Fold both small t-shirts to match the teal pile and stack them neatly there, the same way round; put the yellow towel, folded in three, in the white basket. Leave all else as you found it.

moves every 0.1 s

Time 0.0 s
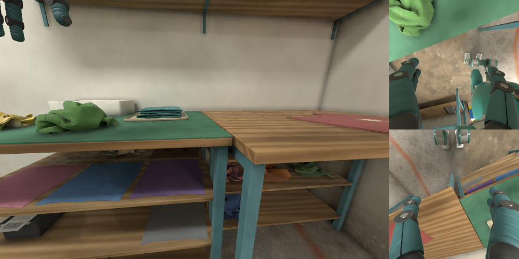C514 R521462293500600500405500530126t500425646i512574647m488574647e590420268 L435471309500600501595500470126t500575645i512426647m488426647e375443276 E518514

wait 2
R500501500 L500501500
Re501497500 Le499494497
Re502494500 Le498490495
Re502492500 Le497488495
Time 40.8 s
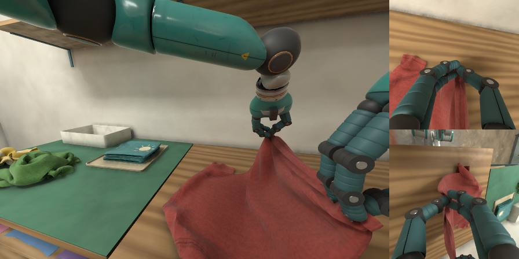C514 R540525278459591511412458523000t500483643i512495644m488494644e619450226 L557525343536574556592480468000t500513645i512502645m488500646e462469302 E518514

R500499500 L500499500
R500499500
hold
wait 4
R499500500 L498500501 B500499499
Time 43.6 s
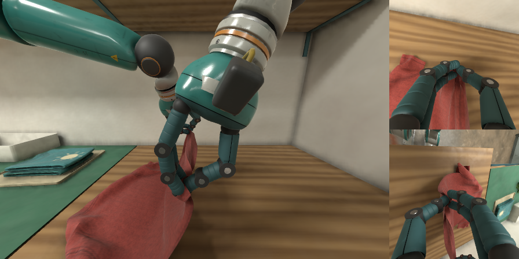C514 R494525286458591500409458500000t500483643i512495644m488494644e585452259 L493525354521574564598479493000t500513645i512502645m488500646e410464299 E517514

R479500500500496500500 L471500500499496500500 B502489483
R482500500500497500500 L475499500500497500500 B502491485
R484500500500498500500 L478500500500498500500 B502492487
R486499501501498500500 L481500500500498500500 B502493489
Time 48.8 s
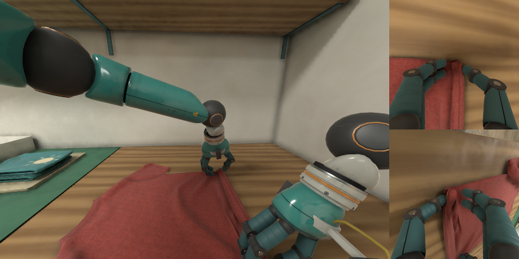C514 R528565286453588497412453493029t500477645i512523647m488523646e608480246 L523564355517591537598480504032t500525646i512477647m488476647e448488303 E518514

Lt500499500m500501500
Rt500498501i500499500
Rt500497501
hold
R501500500t500493501i500503500m500504500 L501500500t500504500i500496500m500496500
R504500500500500498500t500488501i500507500m500507500 L504500501t500507500i500493500m500493500
R507501500500500497500t500487501 L507500501
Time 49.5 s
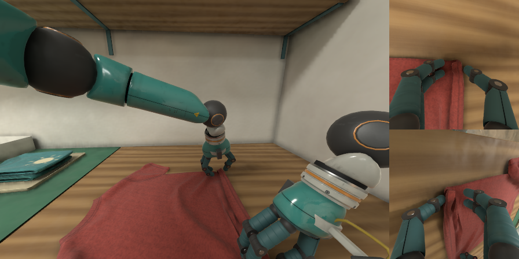C514 R529564287454589497411454493036t500474645i512527647m488527647e608479246 L524564356517591537598480504039t500529646i512473647m488473647e449489303 E518514

R512501500500500496500t500487500e500491500 L512500501
R516502500500500494500t500488501 L515500501
R516502501500500493500t500489501 L516499502
R514501500500500492500t500491501 L513501502
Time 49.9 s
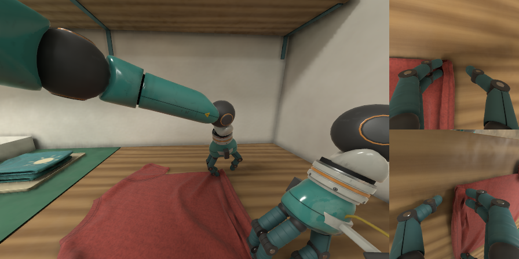C514 R535565287462592497408462493045t500468645i512530647m488530647e608476246 L530565356517592536598480504044t500531646i512470647m488470647e455490302 E518514

R509500500500500493500 L508499501
R503497500500500495500 L503496501
R500494501500500497500t500497501 L501493500499500500500
R499489502501500498500t500503500 L500489500
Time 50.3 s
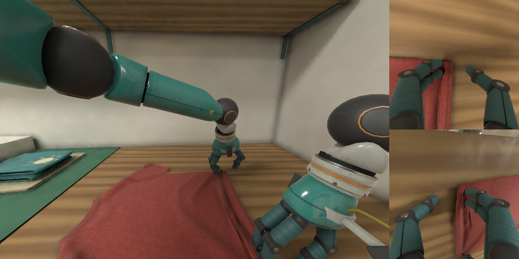C514 R536563287468595498405468493052t500461646i512530647m488530647e606472248 L531563356517592536598480504044t500531646i512470647m488470647e457489301 E518514

R499486502501500498500t500507500 L499486499
R499483503500500498500 L499483498499500500500
R498480504500500498500t500505500 L499481498
R498478504500500497500 L499478499499500501500
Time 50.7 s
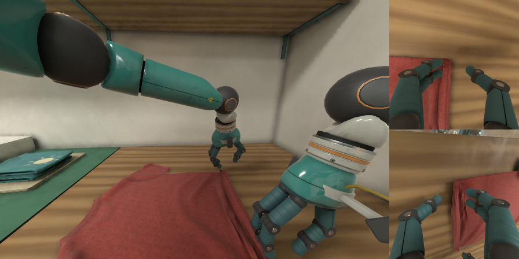C514 R536555289471596498404471493045t500468646i512530647m488530647e606467248 L531555355517592535598480504044t500531646i512470647m488470647e455485302 E518514

R498479504 L499479498
R498481503500500498500e496485502 L498481498
R498485503 L498486499499500500500
R498489502 L499489499
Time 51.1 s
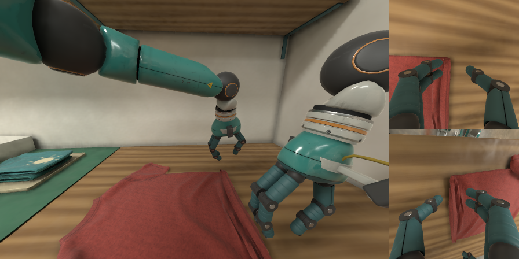C514 R535547290474597498404474493044t500469646i512530647m488530647e604461248 L530547355516593534598481504044t500531646i512470647m488470647e454480303 E518514

R499494501
L500498500
hold
hold
R500500502500498499500t500497500i500504500m500504500 L496500498499498500500t500504500i500496500m500496500
